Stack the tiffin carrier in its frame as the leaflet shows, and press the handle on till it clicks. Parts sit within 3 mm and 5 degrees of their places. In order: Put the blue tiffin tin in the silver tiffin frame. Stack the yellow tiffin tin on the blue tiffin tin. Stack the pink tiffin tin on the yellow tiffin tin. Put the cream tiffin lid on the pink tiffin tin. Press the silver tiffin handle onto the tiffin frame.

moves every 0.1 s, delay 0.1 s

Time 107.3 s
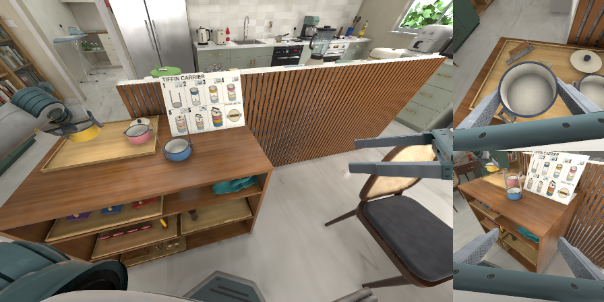C544 R577571316431554548564516575128e648606247 L346598381459571558582500557109e338577270

L573470500500522499500
L573469499500523499500
L573470499500523500500
L574470498500523500500
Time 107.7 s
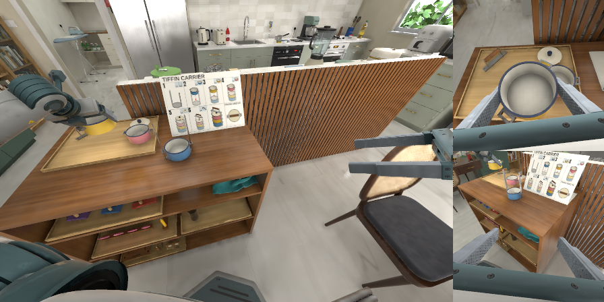C544 R577571316431554548564516575128e648606247 L368588382474571566593500537109e337568274

L573470498500522499500
L574470498500522499500
L574472498500522499500
L575475498500523499500e513438515
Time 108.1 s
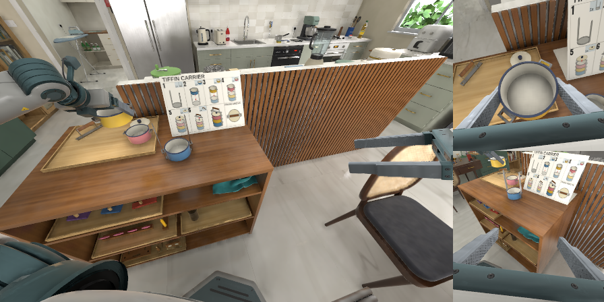C544 R577571316431554548564516575128e648606247 L391579382490571570599500514109e338552278

L577481497500523499500e517442518
L578488497500523499500e519447520
L578494497500523499500e522451523
L573500496500521499500e523458524
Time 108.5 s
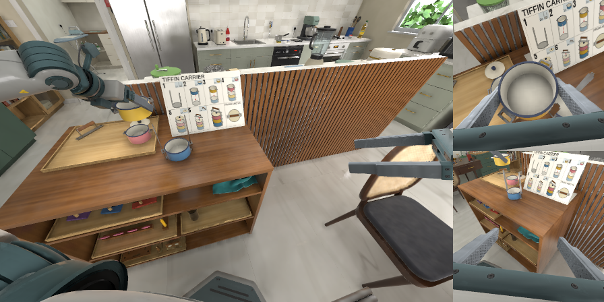C544 R577571316431554548564516575128e648606247 L414573382506571570600500490109e342533283

L566505496500519499500e523466524
L553506496500515499500e519475521
L539505497500512499500
L524503498
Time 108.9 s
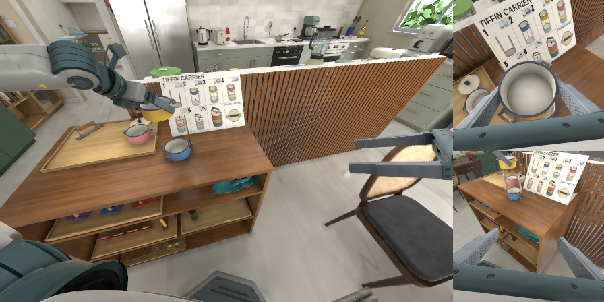C544 R577571316431554548564516575128e648606247 L435574381521571567595500470109e349521290

hold
hold
hold
hold
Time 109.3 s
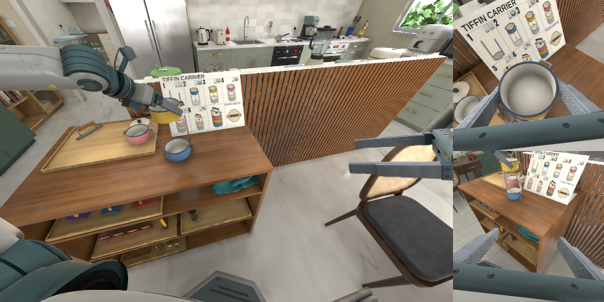C544 R577571316431554548564516575128e648606247 L441575380526571566593500464109e351519292

hold
hold
L499499499
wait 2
L499509500
L498519501
L498528501
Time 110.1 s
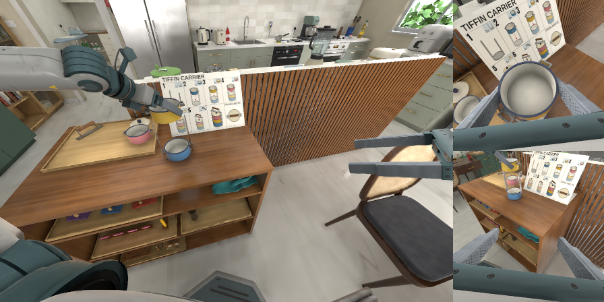C544 R577571316431554548564516575128e648606247 L441576381526571566593500464109e351519292

L498531500
L499528499
L500525498
L500522498
